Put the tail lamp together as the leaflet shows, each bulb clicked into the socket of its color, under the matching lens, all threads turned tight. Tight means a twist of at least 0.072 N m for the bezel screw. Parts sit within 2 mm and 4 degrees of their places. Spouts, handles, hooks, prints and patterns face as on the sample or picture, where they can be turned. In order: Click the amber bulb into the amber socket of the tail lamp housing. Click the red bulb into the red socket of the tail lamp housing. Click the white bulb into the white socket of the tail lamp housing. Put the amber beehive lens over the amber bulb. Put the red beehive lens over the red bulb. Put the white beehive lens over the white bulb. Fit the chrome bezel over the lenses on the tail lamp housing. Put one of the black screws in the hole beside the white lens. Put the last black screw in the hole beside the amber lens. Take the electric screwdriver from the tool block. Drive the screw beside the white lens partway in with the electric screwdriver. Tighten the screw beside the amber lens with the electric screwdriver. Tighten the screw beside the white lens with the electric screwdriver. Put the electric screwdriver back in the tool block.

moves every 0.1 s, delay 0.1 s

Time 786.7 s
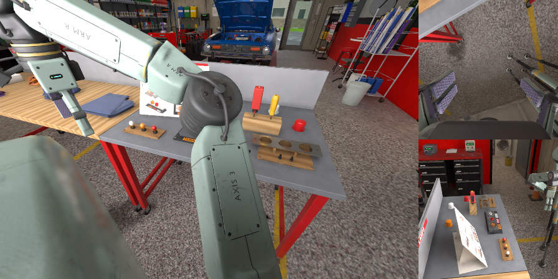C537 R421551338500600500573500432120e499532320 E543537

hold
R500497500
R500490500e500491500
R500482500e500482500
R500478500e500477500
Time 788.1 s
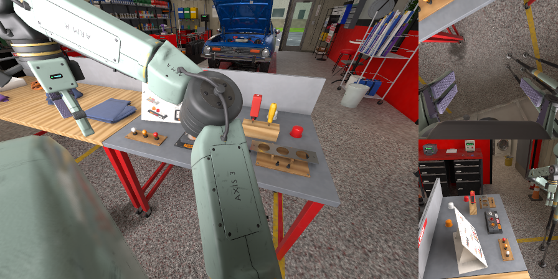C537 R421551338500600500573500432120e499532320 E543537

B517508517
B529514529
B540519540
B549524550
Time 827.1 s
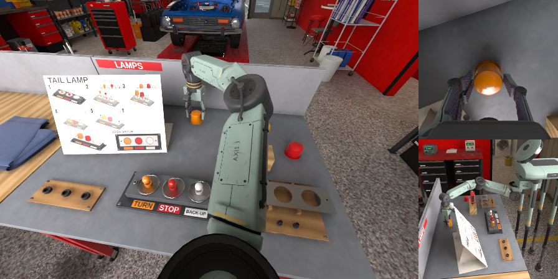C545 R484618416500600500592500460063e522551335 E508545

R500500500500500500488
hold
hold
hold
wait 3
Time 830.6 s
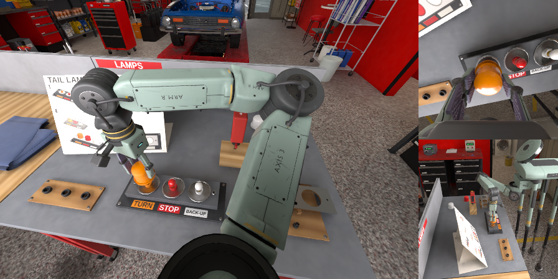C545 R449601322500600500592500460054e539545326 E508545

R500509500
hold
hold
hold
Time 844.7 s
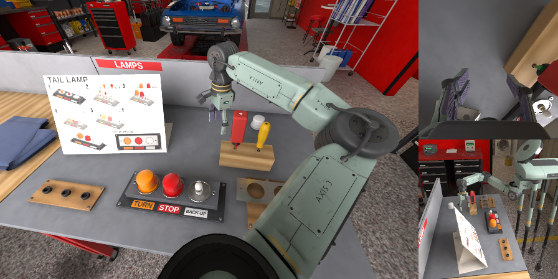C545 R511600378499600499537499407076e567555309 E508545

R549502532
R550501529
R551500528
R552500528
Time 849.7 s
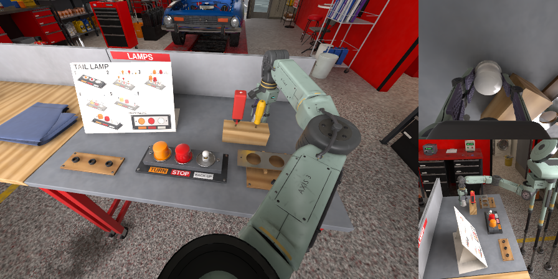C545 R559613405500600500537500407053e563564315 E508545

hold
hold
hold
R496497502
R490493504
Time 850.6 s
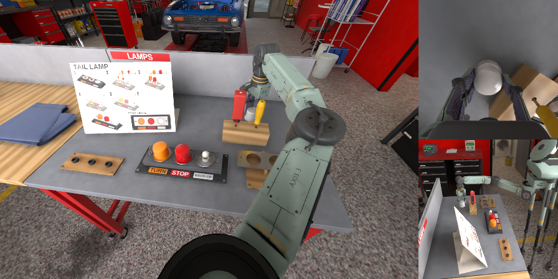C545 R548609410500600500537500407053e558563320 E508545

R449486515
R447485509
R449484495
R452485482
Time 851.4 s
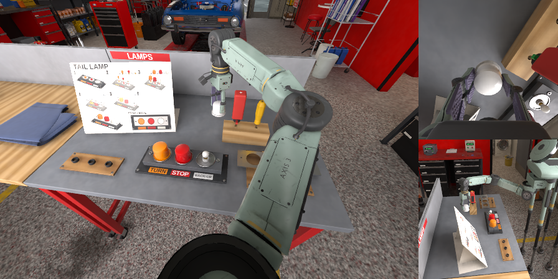C545 R508597402500600501537501407053e549555324 E508545

R478492448
R481492446
R486494444
R490495444
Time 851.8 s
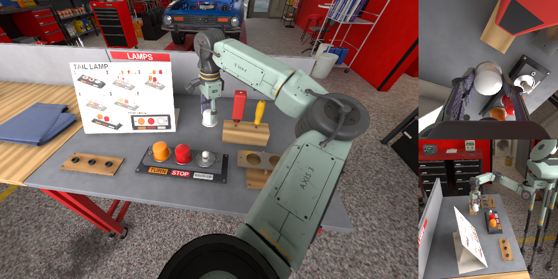C545 R499594380500600501537501407053e558552316 E508545

R494496444
R496497445
R497502449
R498508458
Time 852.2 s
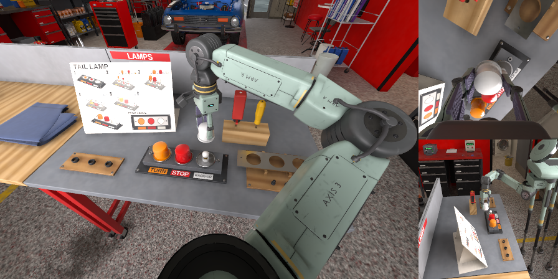C545 R496593357500600501537501407053e567550306 E508545

R499520474
R499530487
R500529496
R500521499
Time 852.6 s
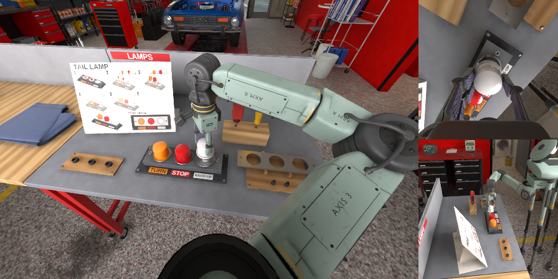C545 R496602348500600500537500407053e572553301 E508545

R500510500
R500503500
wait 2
R501503500
R501506500
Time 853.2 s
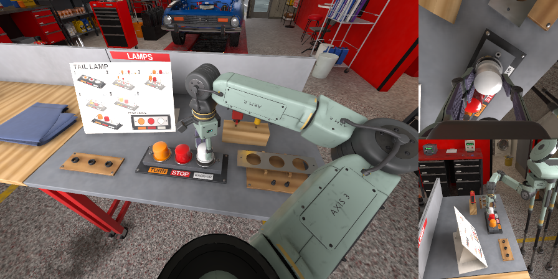C545 R496606348500600500537500407053e573555301 E508545

R501509499
R500509499
R500508500
R500506501
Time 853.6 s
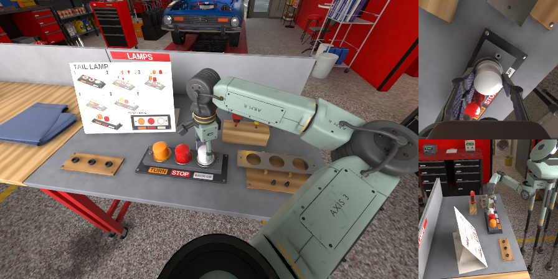C545 R496609347500600500537500407053e573557301 E508545

R500504500
hold
hold
R500500500500500500510
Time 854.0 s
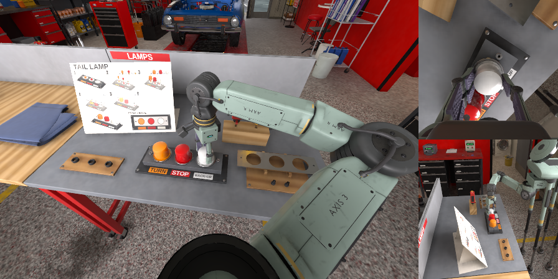C545 R496611347500600500537500407053e574558301 E508545

R500500500500500500509
hold
hold
R500496500
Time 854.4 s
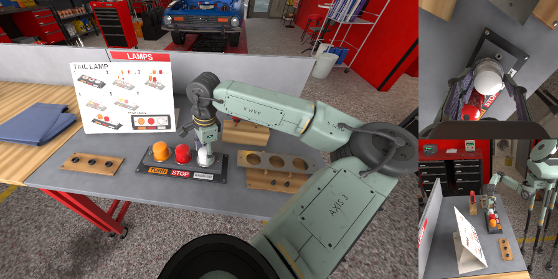C545 R496611347500600500537500407063e574558301 E508545

R500490500
R502480500
R506468500500501500500
R517468500500504500540
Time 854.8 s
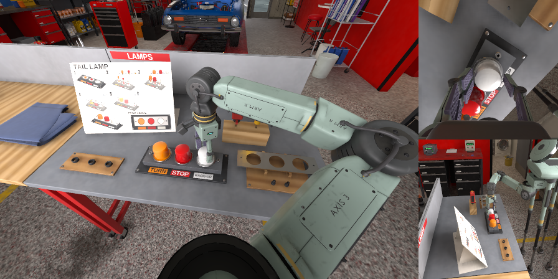C545 R496606347500600500537500407063e573556301 E508545

R531478499500507500500
R544491499500509500500
R552501499500511500500
R556507499499512499500
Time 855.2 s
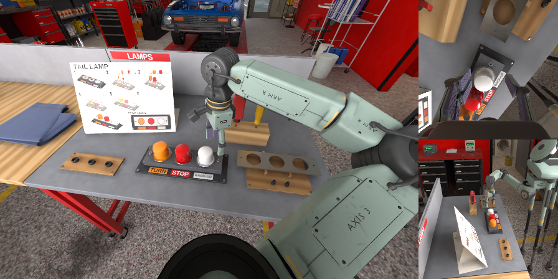C545 R508597347499600500529501404074e578553292 E508545

R557509498499512499500e516501460
R557509498500512500500e512494458
R558509498500512500500e511498460
R557509498500512499500
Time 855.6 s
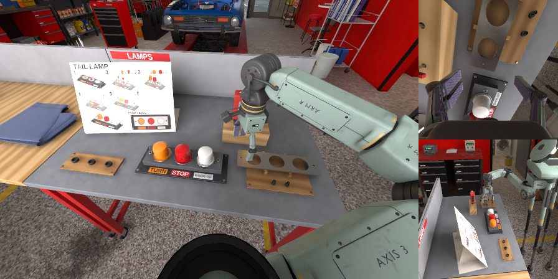C545 R532600346499600500511500401103e585554275 E508545

R556510499500512499500
R550512499500512499500
R544516499500511499500
R530519499500508500500
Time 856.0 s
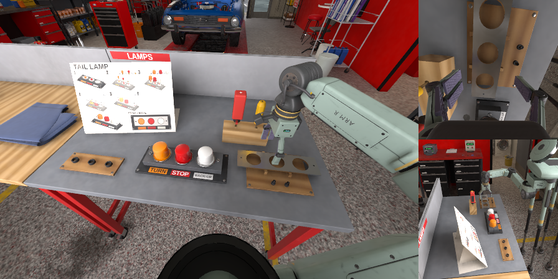C545 R555604346500600500494500400103e589558263 E508545

R513518500500504500500
R504513500500502499500
R500506500
hold
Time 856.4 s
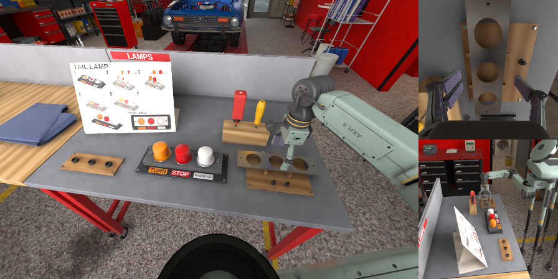C545 R563611345499600499486499401103e590561260 E508545

hold
R500503501501500500485
R499508501
R499514500500500500500
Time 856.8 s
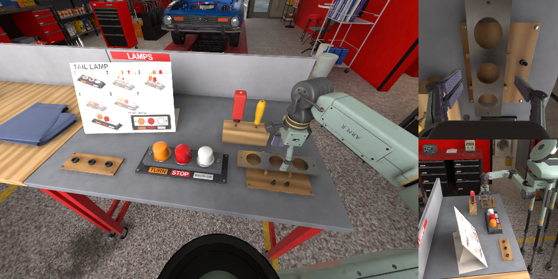C545 R563613345500600500486500401101e590562260 E508545

R499518500
R499516501
R499511501
R499504500
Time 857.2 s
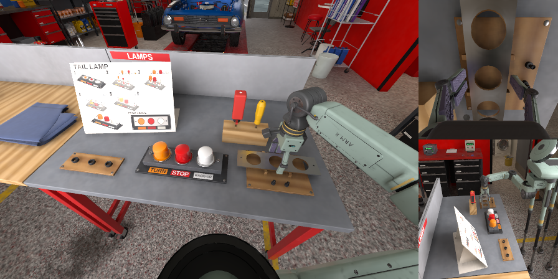C545 R563619346500600500486500401088e590565260 E508545

hold
hold
R501500500500500500479
hold
hold
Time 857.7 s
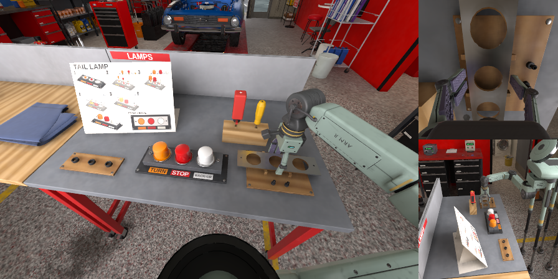C545 R563620346500600500486500401087e590566260 E508545

hold
hold
hold
R500499500
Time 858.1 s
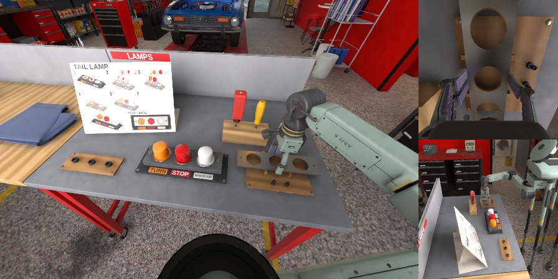C545 R563620346500600500486500401080e590566260 E508545

R500494500
R498486500
R493472500
R486461501
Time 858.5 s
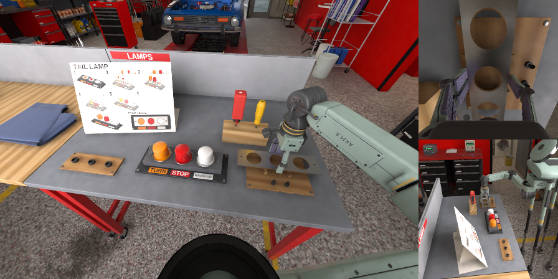C545 R562617345500600500486500401080e590564260 E508545

R472461502
R458468503
R450481503
R445489503
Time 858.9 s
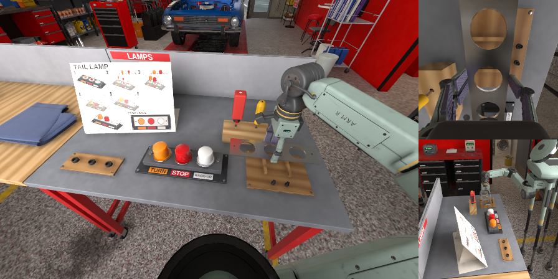C545 R552603346500600500486500401080e588556265 E508545

R443493503
R444494503
R443494503
R443494503
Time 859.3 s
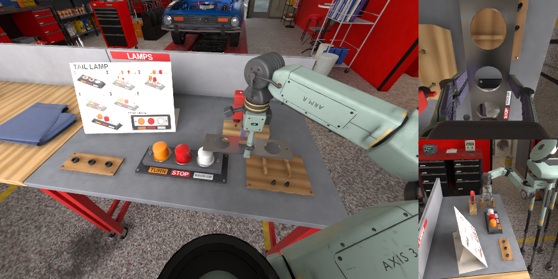C545 R528599348500600500486500401080e583550277 E508545

R443493503
R443493503e477495540
R444493503e476502543
R445494503e472498540
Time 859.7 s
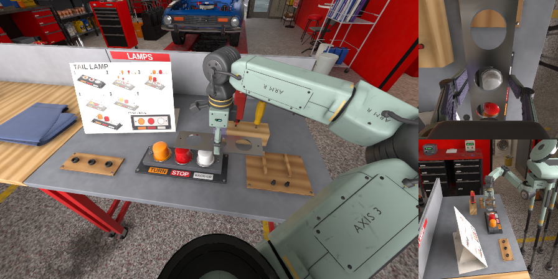C545 R504596349501600500486500401080e574545293 E508545

R445496503e468493537
R450500503e469500535
R461511502e478515532
R476523501e488520522
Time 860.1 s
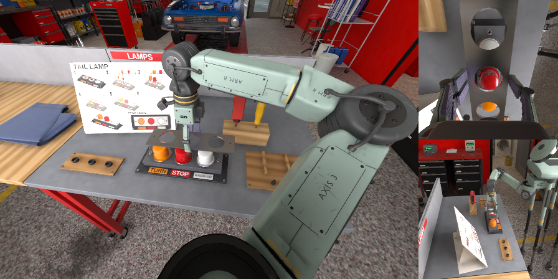C545 R482595350501600500486500401080e561544309 E508545

R489524500
R497517500
R500509500
hold
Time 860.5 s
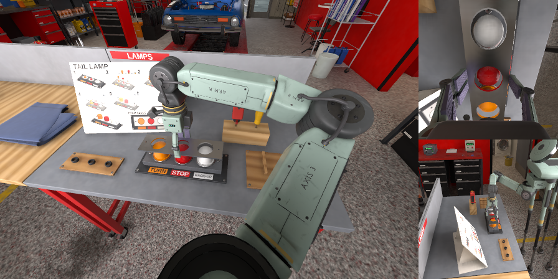C545 R475603350500600500486500401080e558550315 E508545

hold
hold
R500500500
R500502500
R500504500
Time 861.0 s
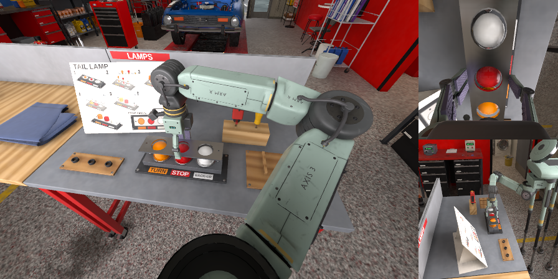C545 R475605350500600500486500401080e558550315 E508545

R500505500
R500505500
R500505500
R500505500
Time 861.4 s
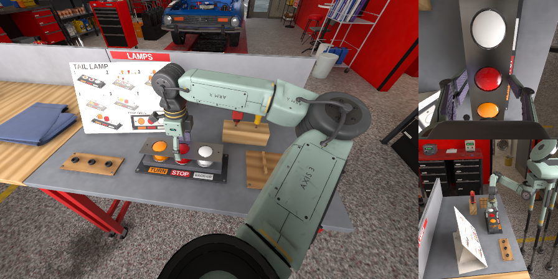C545 R475607350500600500486500401080e558551316 E508545

R501505500
R501505500
R500505500
R500505500
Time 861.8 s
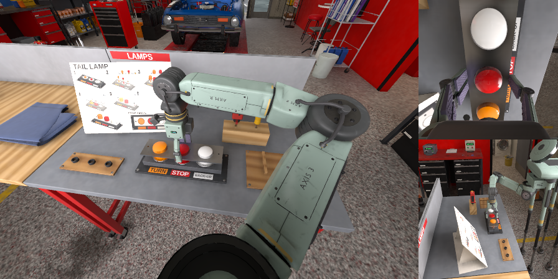C545 R475609351500600500486500401080e559552316 E508545

R500505500
R500505500
R500505500
R500505500
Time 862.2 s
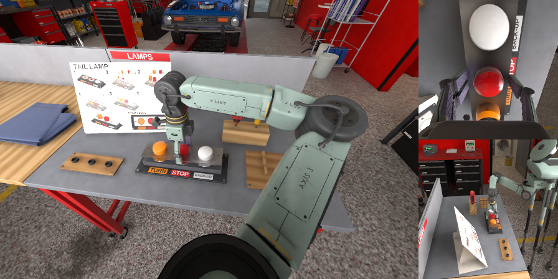C545 R475612351500600500486500401080e559553316 E508545

R500505500
R500505500
R500505500
R500505500
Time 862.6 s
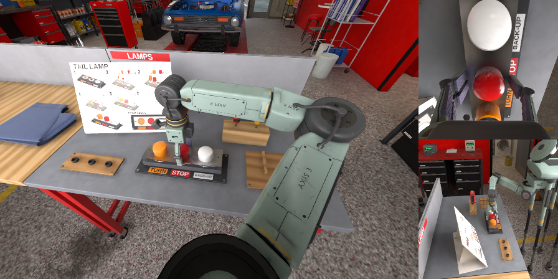C545 R475614351500600500486500401080e559554317 E508545

R500504500
R500502500
hold
hold
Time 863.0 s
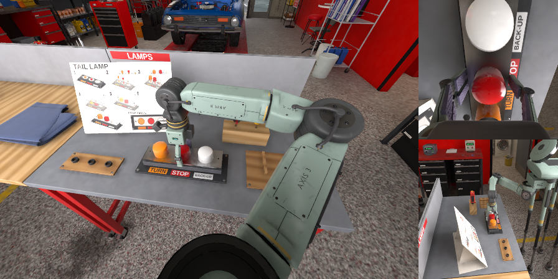C545 R475616351500600500486500401080e559555317 E508545

R500500500500500500510
hold
hold
hold
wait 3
